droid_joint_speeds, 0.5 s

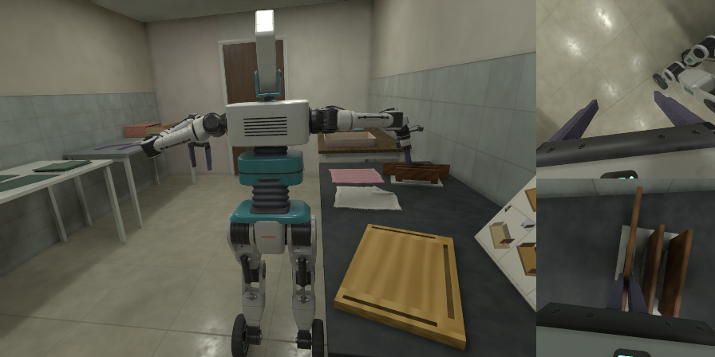R joints 79 69 -87 50 -103 81 -94, 436 -707 878, -6 -25 -97, -97 23 0, 10. L joints -21 72 33 125 82 -108 -5, 302 432 939, 0 0 -100, -52 -86 0, 128. Torso joints 367. Base. Camera -1128 -173 1321, 94 15 -30, 14 -99 -5

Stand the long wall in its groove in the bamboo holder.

[0.13, 0.03, 0.03, 0.05, -0.06, 0.15, -0.01, 1.00, 0.00, 0.00, 0.00, 0.00, 0.00, 0.00, 0.00, 0.00, 0.000, 0.000, 0.000, 0.000]
